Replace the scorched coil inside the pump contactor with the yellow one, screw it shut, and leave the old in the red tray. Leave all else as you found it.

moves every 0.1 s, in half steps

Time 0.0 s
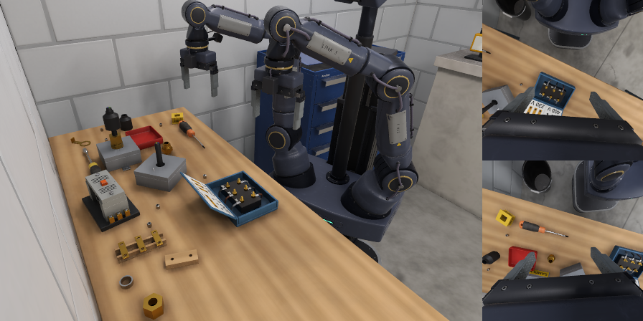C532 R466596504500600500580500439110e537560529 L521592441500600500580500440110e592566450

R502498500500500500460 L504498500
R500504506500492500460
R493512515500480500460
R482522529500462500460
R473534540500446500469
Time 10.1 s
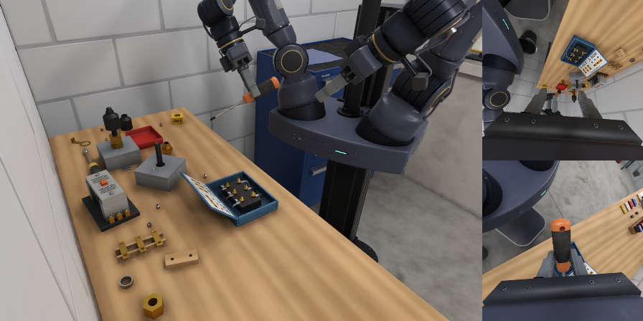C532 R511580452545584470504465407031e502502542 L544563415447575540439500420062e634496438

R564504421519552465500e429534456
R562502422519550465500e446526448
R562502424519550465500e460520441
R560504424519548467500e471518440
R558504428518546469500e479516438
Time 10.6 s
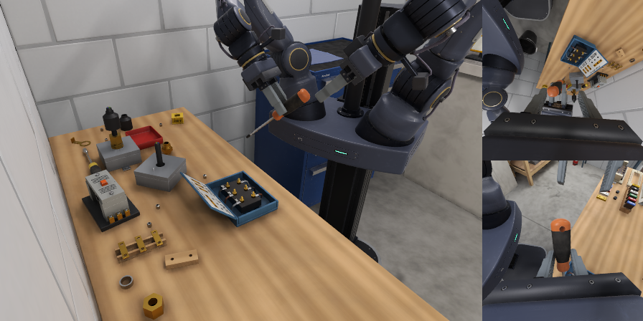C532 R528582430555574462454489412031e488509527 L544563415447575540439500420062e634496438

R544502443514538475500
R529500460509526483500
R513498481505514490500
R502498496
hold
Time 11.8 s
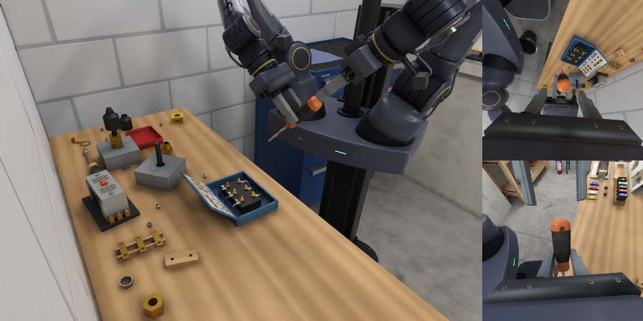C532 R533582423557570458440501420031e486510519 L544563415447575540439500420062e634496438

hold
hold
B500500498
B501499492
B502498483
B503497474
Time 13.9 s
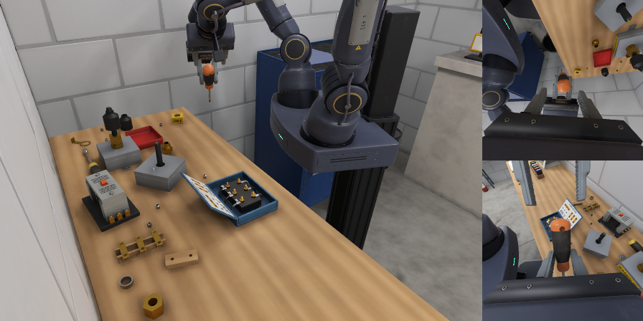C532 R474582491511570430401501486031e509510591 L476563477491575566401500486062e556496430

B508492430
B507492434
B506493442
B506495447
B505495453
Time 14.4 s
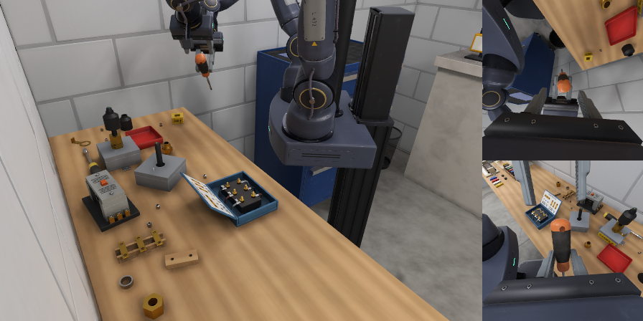C532 R468582518494570429400501510031e526510608 L468563505507575566401500510062e534496440

B504496461
B503497470
B503498478
B502498487
hold
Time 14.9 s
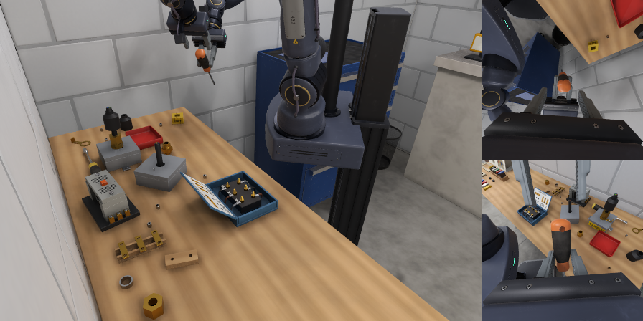C532 R468582531486570430402501520031e535510614 L465563517514575565402500521062e525496446

hold
hold
hold
hold
L503514512
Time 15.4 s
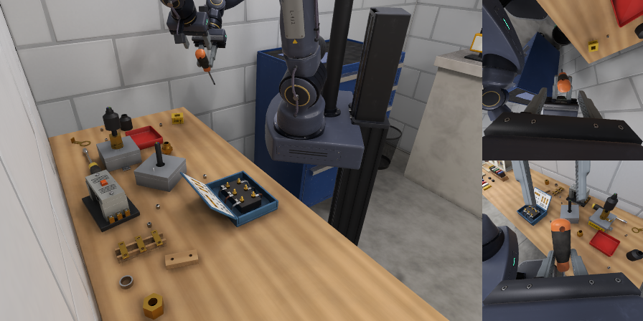C532 R468582531486570430402501520031e535510614 L466563517514575565402500521062e525496446

L504530524498500500500
L506538531
L508536531
L510534529500500500500
L508532527
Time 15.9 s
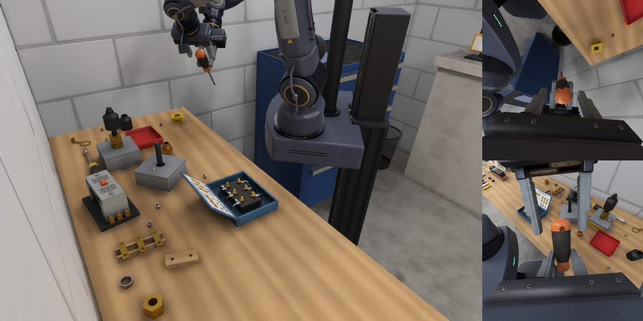C532 R468582531486570430402501520031e535510614 L467573525514575564402501521062e519496449

L506528525
L506524521
L505512512
hold
hold
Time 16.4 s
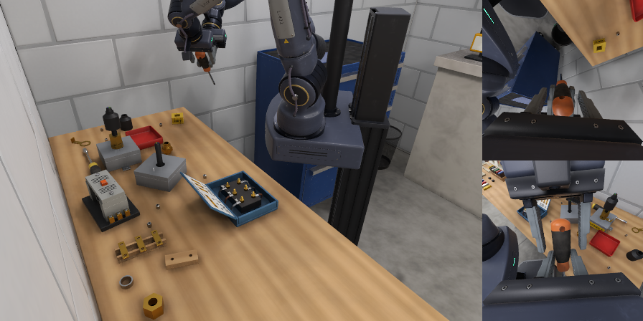C532 R468582531486570430402501520031e535510614 L467578529514575564402501521062e516497451

L502500498500500500460
L502500498500500500460
L502500498500500500460
L502498500500500500460
L502498500500500500461
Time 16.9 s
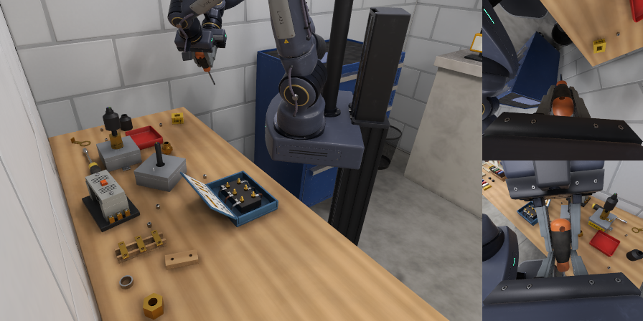C532 R468582531486570430402501520031e535510614 L467578529514575564402501521034e516497451

hold
hold
hold
hold
hold
R502500498500500500531
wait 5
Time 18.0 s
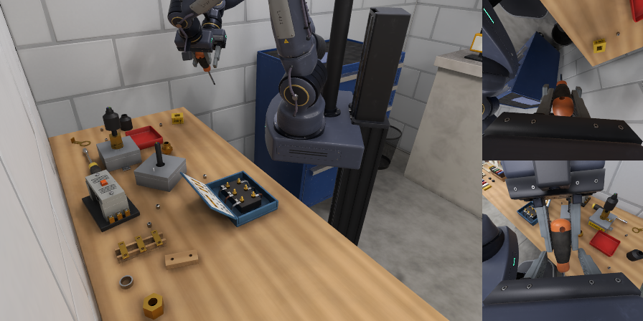C532 R468582531486570430402501520062e535510614 L467578529514575564402501521033e516497451

R502498500
hold
R505490508
R508474525
R509462535
R509458539502500500500
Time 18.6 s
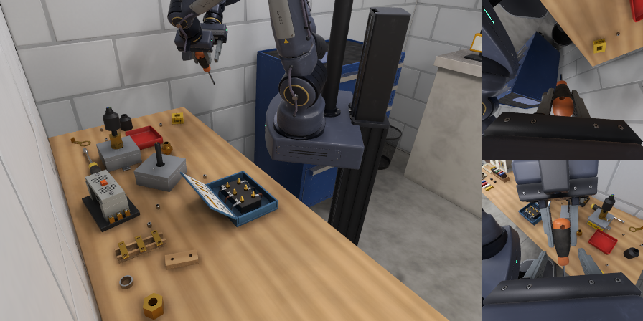C532 R469577535486570430402501521062e540508614 L467578529514575564402501521033e516497451

R508468533510498499514
R506482523522498496500
R505496514537498493500 L500484496
R505504512553496492500 L499460492500498498500
R507506515565494491500 L491444481496494498500
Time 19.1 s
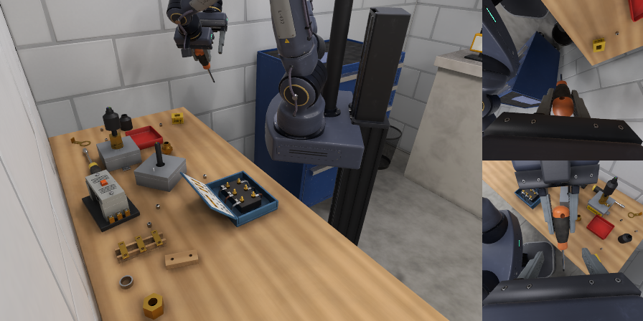C532 R470574542491587452402500518076e542503607 L467574529514575564402501520033e517497450

R505506516569496489500 L479442462490486495500
R503504516563498491500e439502457 L464454441487480491500
R501500512549498494500 L455474426485476487500
R501498508530498496500 L450488418483474487500
L447490412481470487500
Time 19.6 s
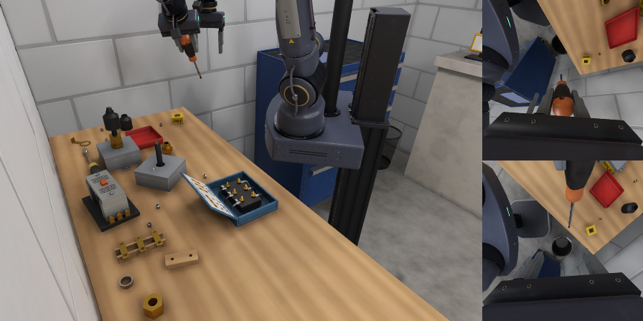C532 R470574545499600499401499516076e530503596 L457564512510582557401512501033e520496448

L445492408479468484500
R504500500 L447492410479470484500
L445490408479470486500
L445490408479470486500
L443490405481468489500
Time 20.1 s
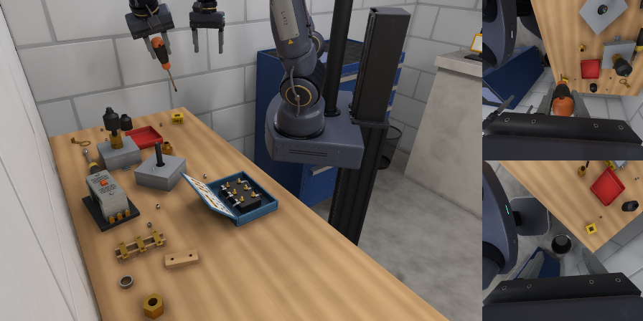C532 R471574545499600500401499515076e530503596 L441562486508590542408523468033e513498450

L445492408481466491500
L445490408481466492500
L443490407480466494500
L443490405482464495500
L445490410482464497500e443532512
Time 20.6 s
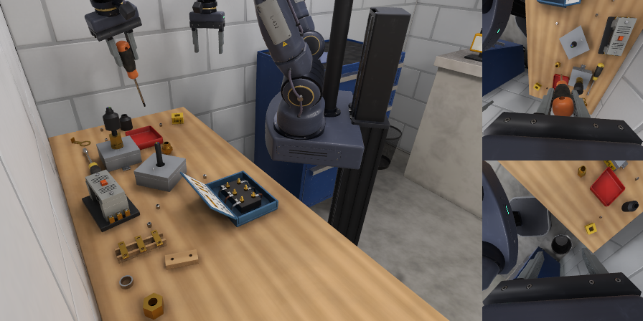C532 R471574545499600500401499515076e530503596 L425559460504596527426521436033e501504451

L445490410482464497500e437540509
L445490408480464496500
L447502408480464496500
L450520414480464496500
L459544431482464499500
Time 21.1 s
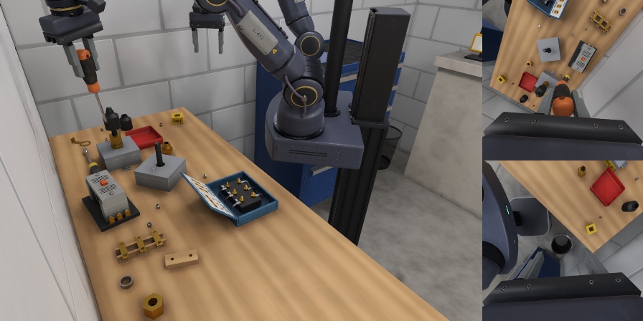C532 R471574545499600500401499515076e530503596 L409560435501599510453510412033e483518451

L470568448484466501500
L482574469486474501500
L493562485490484501500
L500540498496492502500
hold
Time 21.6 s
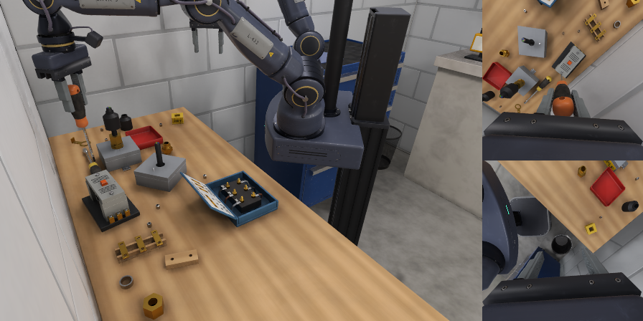C532 R471574545499600500401499515076e530503596 L404577427500600500472500404033e479522451

L504500502
hold
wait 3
R504500502 L504496504
R504500504500500498500
hold
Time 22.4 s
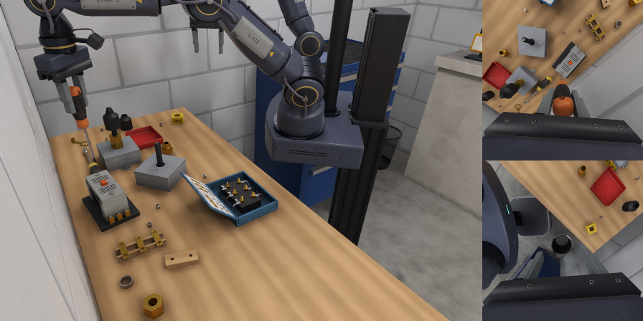C532 R471575545500600500401500515076e530503596 L405577427500600500472500404033e479522451

R504498502500500500500
R504498500
L502500500
L500510500
L498522498
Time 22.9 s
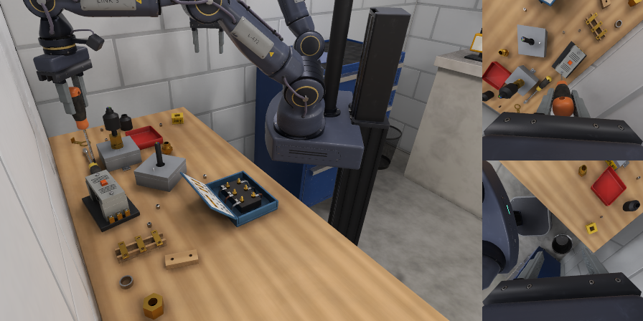C532 R471575545500600500401500515076e530503596 L404578427500600500472500404033e479522451

L500528498
L502526500
L504520500
L502514500
L504514500
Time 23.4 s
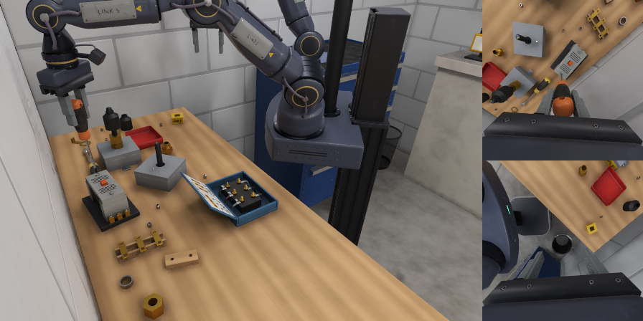C532 R471575545500600500401500515076e530503596 L404585427500600500472500404033e479523451

L504516502500492500500
L504510502498450500500
L506510500498406498500
L506510500500386498500
L508510501500380500500
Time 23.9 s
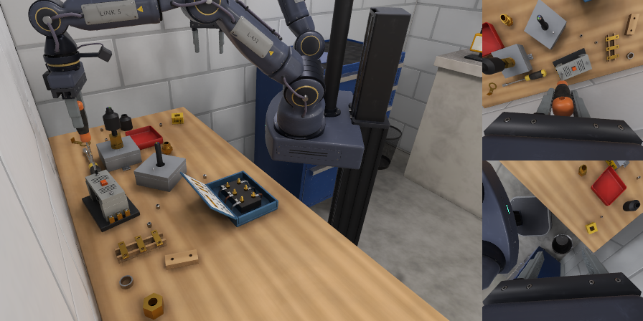C532 R471575546500600500401500515076e529503596 L404586427500600500530500405033e478523453

L508510503500382500500e494502526
L508508505500382498500e490506525
L506508506500380498500
L506508506500380498500
L504508506502380498500
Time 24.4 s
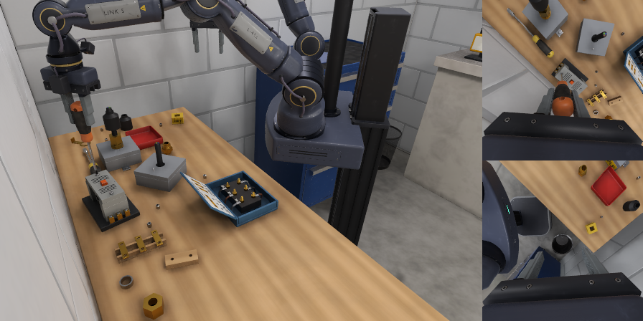C532 R471575546500600500401500515076e530503596 L405586427500600499599500485033e477522459

L503508508502382500500
L501506508502380500500
L499504508502388500500
L500504506502430500500
hold
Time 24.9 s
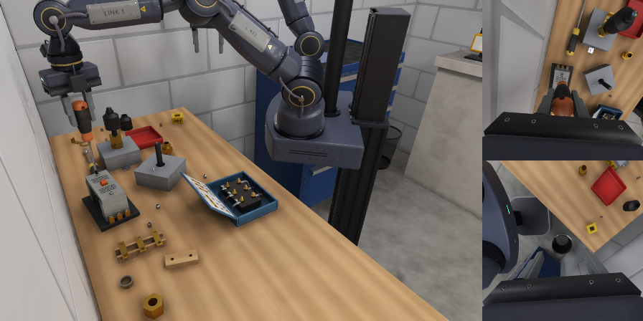C532 R471575546500600500401500515076e530503596 L405586428500600500570500572033e476524462

hold
hold
L502494500502546500500
L504486498502592500500
L504484496502610500500e503496486
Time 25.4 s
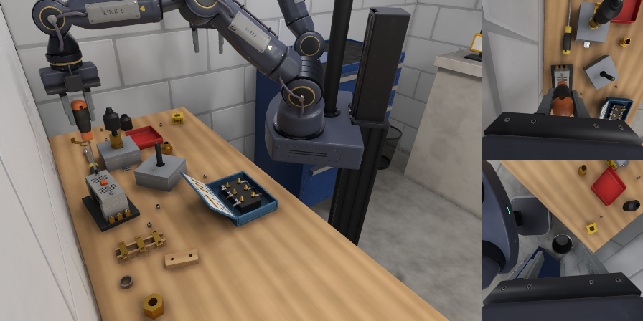C532 R471575546500600500401500515076e530503596 L405586428500600500589500545033e476523461

L504490496500610500500e501500488
L502496500500612500500e501502486
L500498498500612500500
L500496498500612500500
L500496500500610500500
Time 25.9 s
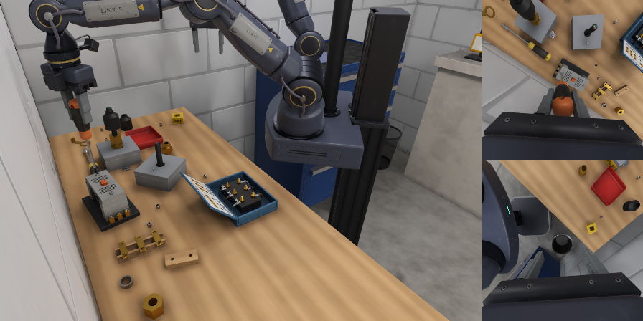C532 R471574546500600500401500515076e530503596 L405585427501600500585499447033e477523457

L502498500500612500500
L500498500500614500500
L500498500500614500500
L500498502500610500500
L500498502500608502500
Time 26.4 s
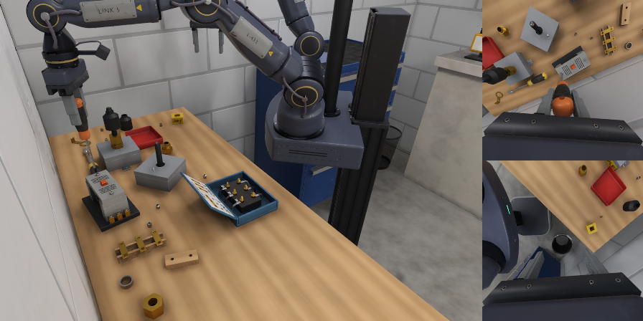C532 R471574545500600500401500515076e530503596 L404585427501600500494500400033e478523452

L500498502500610502500
L500508504500612500500
L502516504500596500500
L504512502500516500500e496504506
L504504500500436500500e493502515
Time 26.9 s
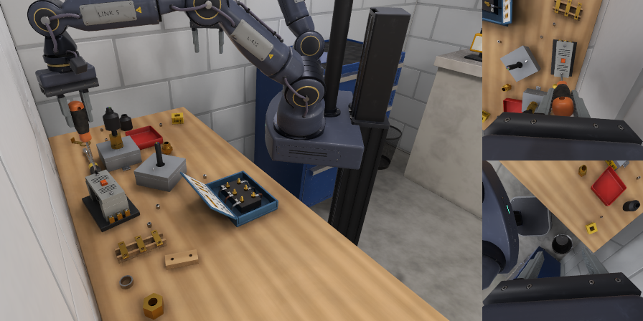C532 R471574545500600500401500515076e530503596 L404587427500600500427500431033e479523450

L504504500500396500500
L504504500500388500500
L506504500500386500500
L506504500500386500500
L506504500500386500500
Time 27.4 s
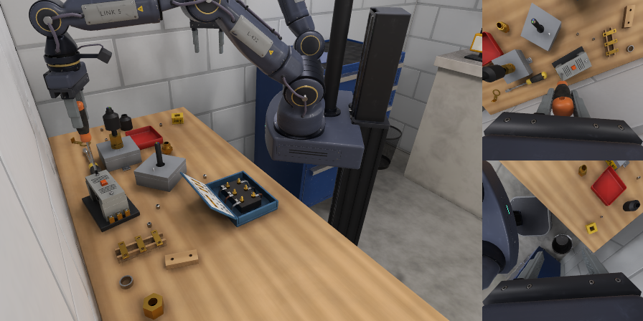C532 R471575546500600500401500515076e529503596 L404586427500600500519500402033e478522454

L506504502500384500500
L506504504500386500500
L504504504500386500500
L504504504500384500500
L504504504500384500500e490508523
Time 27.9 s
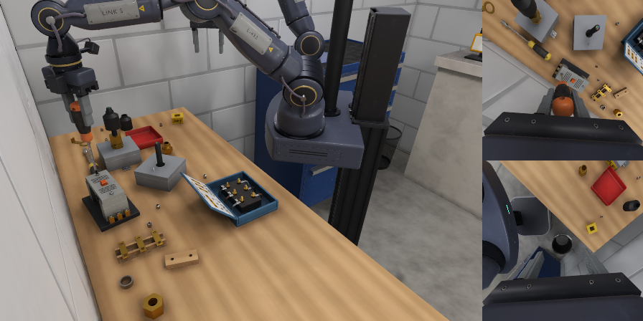C532 R471575546500600500401500515076e530503596 L405586427501600500595499469033e477522458

L504504504502386500500
L502504506500384500500
L502504506500386500500
L502502504500404500500
L502494502500478502500
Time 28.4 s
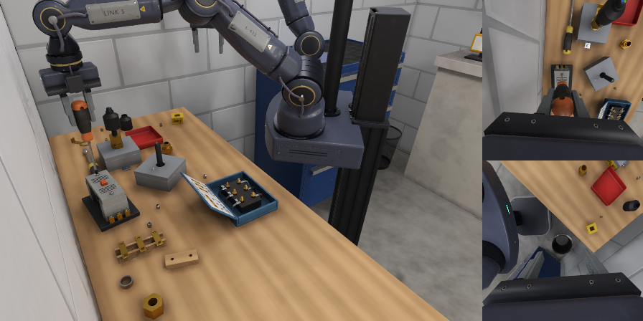C532 R471575546500600500401500515076e530503596 L405586428501600500577500563033e475524462

L504484498500562502500
L504482498502602500500
L504490496502610500500
L502498498500612500500e499504488
L500498498500610500500
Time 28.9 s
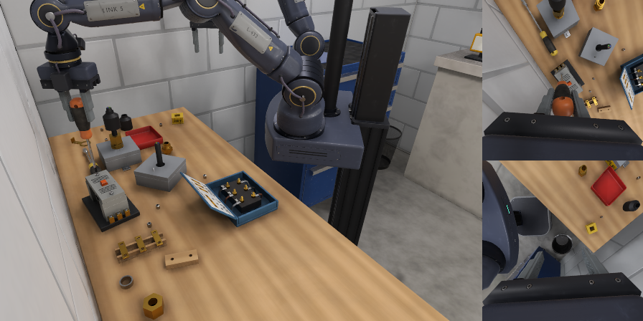C532 R471575545500600500401500515076e530503596 L405584427500600500599500485033e477522458

L500498500500610500500
L500496498500612502500
L502496500500610500500
L500498502500610500500
L498498502500610500500
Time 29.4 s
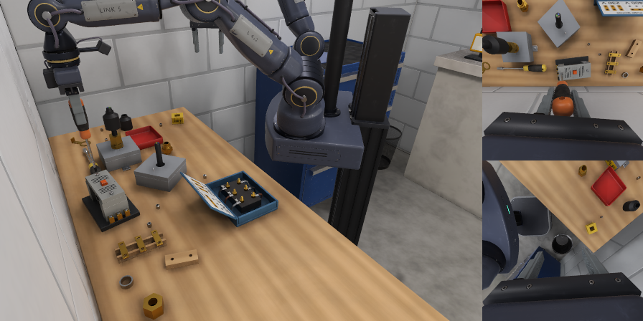C532 R471574545500600500401500515076e530503596 L404584427501600500537500407033e478522454

L500498502500612500500
L500496502500610500500
L500498502500614502500
L502508504500612502500e500500494
L502518504500596500500e498502496
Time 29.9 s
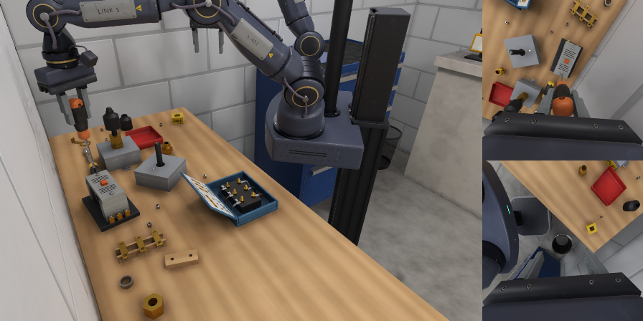C532 R471575545500600500401500515076e530503596 L404585427500600500437500422033e479522451

L502514502500518500500e496504502
L504504498500434500500
L504504498500396500500
L504504498500386500500
L506504500498386500500
